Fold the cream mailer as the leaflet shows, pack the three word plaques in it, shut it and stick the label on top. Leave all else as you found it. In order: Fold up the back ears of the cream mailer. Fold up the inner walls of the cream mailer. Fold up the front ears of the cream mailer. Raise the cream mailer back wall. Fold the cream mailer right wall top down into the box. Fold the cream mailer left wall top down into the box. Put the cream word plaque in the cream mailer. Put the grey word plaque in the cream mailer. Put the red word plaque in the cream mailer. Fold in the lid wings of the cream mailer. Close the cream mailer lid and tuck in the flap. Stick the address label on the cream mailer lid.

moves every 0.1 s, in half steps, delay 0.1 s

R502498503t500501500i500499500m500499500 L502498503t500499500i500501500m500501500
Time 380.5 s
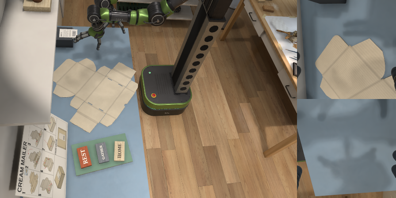C557 R491795558500600500401500487126t500425646i512574647m488574647e541716606 L455790518453588494587548512126t500575645i512426647m488426647e552727531

R490496497495504506500t500509500i500491500m500491500 L488476504502494506500t500491500i500509500m500509500
R471496484488512518500t500512500i500488500m500488500 L466446507508482514500t500488500i500512500m500512500
R453488482481522526500t500511499i500489499m500489499 L443414509512472523500t500489500i500511500m500511500
R443476489481532528500t500510499i500490499m500490499 L432398512516466526500t500489500i500511500m500511500
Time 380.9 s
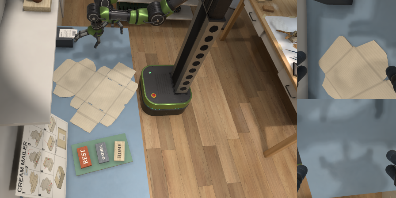C557 R488795557495600497401495490111t500435646i512563647m488563647e541717606 L452786519450586493584551517112t500565646i512436647m488436647e551727531

R442460505480538524500t500511500i500489500m500489500 L431396513519464526500t500489500i500511500m500511500
R447448519482542520500t500512500i500488500m500488500 L439406514522464524500t500489500i500511500m500511500
R455442533482544516500t500512500i500488500m500488500 L454428516523462518500t500489500i500511500m500511500
R466444542482546513500t500512500i500488500m500488500 L477460519527462513500t500489500i500511500m500511500
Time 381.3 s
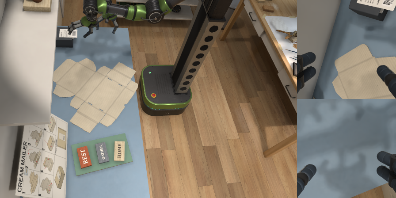C557 R478790557481598490402482511084t500449645i512550647m488550647e544723611 L440770520440579491572559538086t500552646i512449647m488449647e548723531

R478450548480546510500t500512500i500488500m500488500 L495486524527462507500t500489500i500511500m500511500
R490460551480546510500t500512500i500488500m500488500 L509504526530462503500t500489500i500511500m500511500
R500468554479546508500t500512500i500488500m500488500 L514512527532462499500t500489500i500512500m500512500
R510476559480546507500t500512500i500488500m500488500 L520518528532462497500t500488500i500512500m500512500
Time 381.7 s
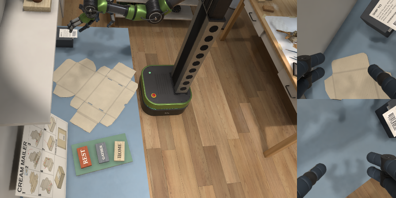C557 R474782564472595486410479537055t500464646i512535647m488535647e549731620 L439768524439579490559554560059t500538646i512463647m488463647e548723531

R524482561478546504500t500512500i500488500m500488500 L521518529533464494500t500488500i500512500m500512500
R538488566478546501500t500512500i500488500m500488500 L522518531533464494500t500487500i500513500m500513500
R555494569479546498500t500505499i500497499m500497499 L522516531533464494500t500495499i500504499m500504499
R570498573479546495500t500513496i500490497m500490497 L525518531533464491500t500487496i500510497m500510497
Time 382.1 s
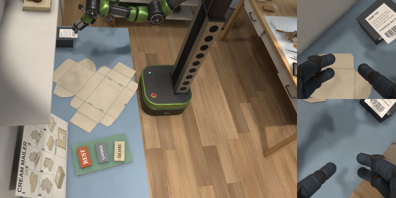C557 R478779573466593483423483561026t500478646i512521647m488521647e559739629 L442771528443582492546540579030t500524646i512477647m488477647e550725531

R587502576480546492500t500504499i500497499m500497499 L526516533535466490500t500496499i500503499m500503499
R602504577477544489500t500511497i500491498m500491498 L527514535533466488500t500489496i500509498m500509498
R614504576479542485500t500496502i500501502m500501502 L530512535535468487500t500502501i500500501m500500501
R623504572480540482500t500503499i500498500m500498500 L529510536534468485500t500496499i500503499m500503499
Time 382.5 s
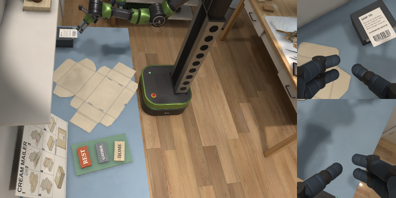C557 R491780585466592480440494580010t500487643i512515645m488515645e575748639 L446774533450586497531522593013t500514643i512484645m488484645e554728531

R630500567482538481500t500494503i500503502m500503502 L527506537536470484500t500490496i500508497m500508497
R636498562482536478500t500496502 L524500537536470484500t500500501i500501500m500501500
R639492556482534478500 L522494538536470484500t500507503i500496502m500496502
R641486552484532477500i500501500m500501500 L522490538536472484500i500494503m500494503
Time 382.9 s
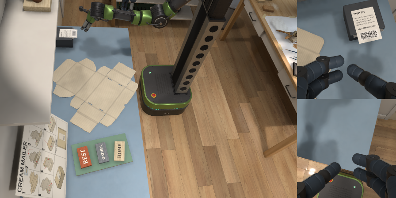C557 R511780595471593477458509590018t500482646i512517647m488517647e597752648 L450775539457590506516501599007t500511643i512487644m488487644e556731531

R640478547484532477500t500499500 L526494540536472481500
R639470543484532477500 L532500541538474480500
R612472533486526481500 L529504533530480483500
R571480520 L520504520519488489500
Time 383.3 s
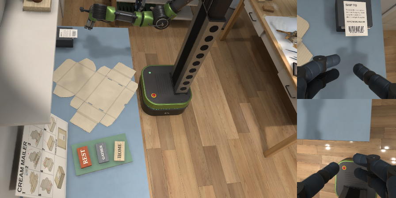C557 R533776602478594473476521595020t500481646i512518647m488518647e620749655 L454774546465592518500481598019t500518645i512483647m488483647e559732531

hold
L504502502
hold
hold
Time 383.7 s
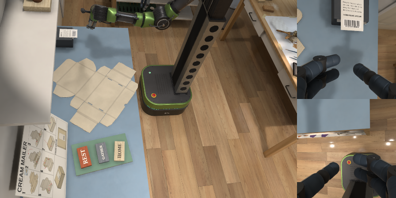C557 R540775604480594472481525595020t500481646i512518647m488518647e629747656 L456775547467592522495475597019t500518645i512483647m488483647e560733531

hold
hold
R506500501
R506500501 L506496501
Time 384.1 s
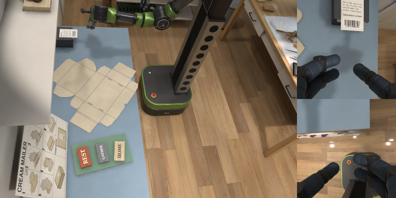C557 R540775604480594472481525595020t500481646i512518647m488518647e629747656 L456775547467592522496475597019t500518645i512483647m488483647e560733531

R506500501
hold
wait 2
B500501500
B502506500
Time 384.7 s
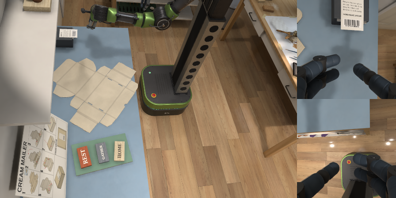C557 R540775604480594472481525595020t500481646i512518647m488518647e630747656 L456775547467592522496475597019t500518645i512483647m488483647e560734531

B504515500
B506524500
B507532500
B509539501
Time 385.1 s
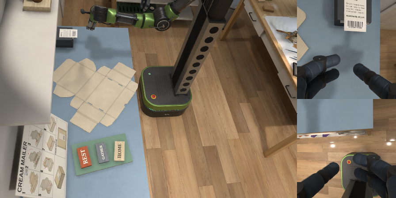C557 R539775600480594471481525595020t500481646i512518647m488518647e629747651 L455774543467592521496476597019t500518645i512483647m488483647e560734526

B510545501
B512551501
B513556500
B515561500
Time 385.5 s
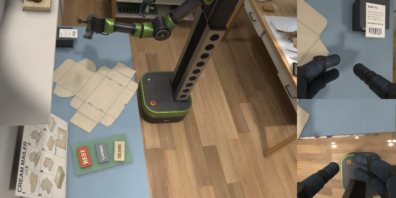C557 R538775580480594472481525595020t500481646i512518647m488518647e627747632 L454775523467592522495476597019t500518645i512483647m488483647e558734507

B515564501
B516567501
B516569501
B516569500
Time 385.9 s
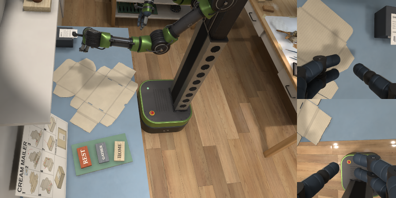C557 R535775553480594471481525595020t500481646i512518647m488518647e625747605 L451775496467592522495476597019t500518645i512483647m488483647e555734480

B515568501
B515566501
B515563501
B514559500
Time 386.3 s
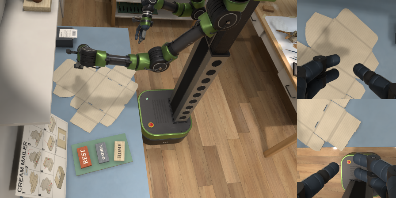C557 R532775523480594472481525595020t500481646i512518647m488518647e622747576 L449775465467592522495475597019t500518645i512483647m488483647e553734450

B513555500
B512550501
B511543501
B509536501
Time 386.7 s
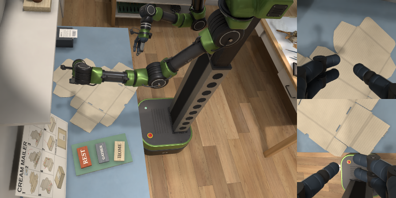C557 R530775498480594472481525595020t500481646i512518647m488518647e620747552 L446775441467592522495475597019t500518645i512483647m488483647e551734426

B506529500
L503496508 B504521500
B503512500
hold
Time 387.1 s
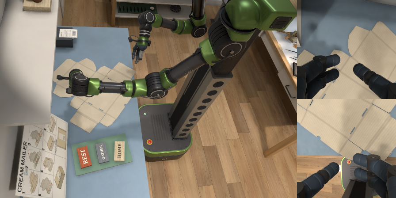C557 R529775485480594472481525595020t500481646i512518647m488518647e619746539 L445775428467592522495475597019t500518645i512482647m488482647e550734413

hold
hold
hold
hold
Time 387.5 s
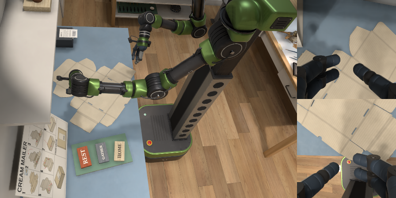C557 R529775485480594471481525595020t500481646i512518647m488518647e618747538 L445774428467592521495476597019t500518645i512482647m488482647e550734412

hold
R503500498 L503500498
R503510500e497512500 L503510500e497510500
R501526502e497528500 L502526503e497526500
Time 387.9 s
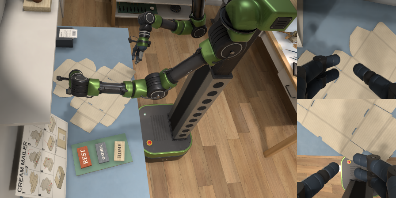C557 R529775485480594472481525595020t500481646i512518647m488518647e618747538 L445775427467592522495475597019t500518645i512482647m488482647e550734412

R501546502e497544500 L502546503e497542500
R501562502e500552500 L501560502e497552500
R503566500e500556500 L502564499e499556498
R503564500e500558500 L502562499e499556498
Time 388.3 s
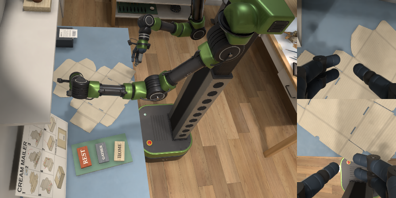C557 R529781485480594471481525595020t500481646i512518647m488518647e618752538 L445781428467592522495476597019t500518645i512482647m488482647e550739412

R503560500e500558500 L502558499e499556498
R503556500e497558500 L503556500e497556500
R503554500e497558500 L503554500e497556500
R503550500e497558500 L503550500e497556500
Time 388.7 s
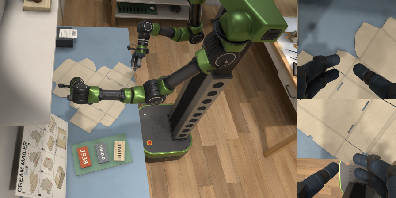C557 R529791485480594471481525595020t500481646i512518647m488518647e619761538 L445791427467592522495475597019t500518645i512482647m488482647e550748412

R503540500e494558499 L503540500e497554500
hold
hold
hold
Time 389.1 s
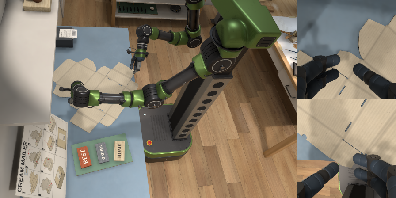C557 R529798485480594471481525595020t500481646i512518647m488518647e618769538 L445798427467592522495475597019t500518645i512482647m488482647e550757412

hold
R500508500 L503506500
R500544497 L500542500
R499582496 L499582498
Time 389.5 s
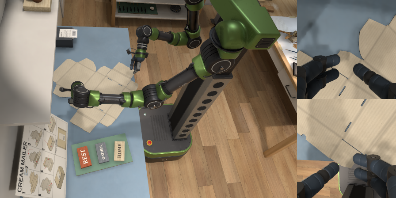C557 R529799485480594471481525595020t500481646i512518647m488518647e618770538 L445798427467592522495475597019t500518645i512482647m488482647e550757412

R501614494 L499614498
R501622494 L499622498
R502608496 L502608499
R502584499 L504584499
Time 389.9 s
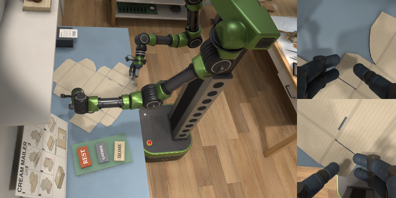C557 R528815484481594471481525595020t500481646i512518647m488518647e619770539 L445815427467592522495475597019t500518645i512482647m488482647e549757412

R495552511 L510552493
R486526522 L516526488
R473510534 L522508482
R464502543 L528502480
